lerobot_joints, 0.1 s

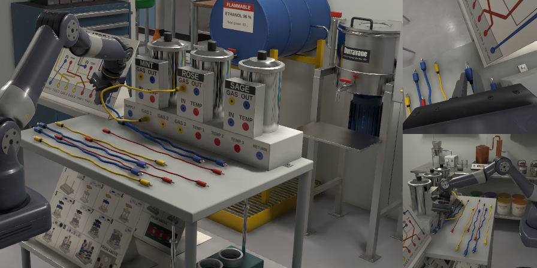R joints -18 56 49 32 65 -79, 643 305 88, 4 52 -85, 100 -7 1, 15. Torso joints 489. Base. Camera -716 -1407 703, 70 64 -32, 68 -73 2
{"j1.pos": -18.2, "j2.pos": 55.8, "j3.pos": 48.9, "j4.pos": 32.1, "j5.pos": 65.5, "j6.pos": -78.8, "grip.pos": 14, "t1.pos": 489.2, "forward.pos": 0.0, "left.pos": 0.0, "turn_left.pos": 0.0}

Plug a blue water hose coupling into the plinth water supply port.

{"j1.pos": -17.8, "j2.pos": 50.7, "j3.pos": 50.5, "j4.pos": 31.3, "j5.pos": 68.5, "j6.pos": -76.1, "grip.pos": 0, "t1.pos": 489.2, "forward.pos": 0.0, "left.pos": 0.2, "turn_left.pos": 0.0}
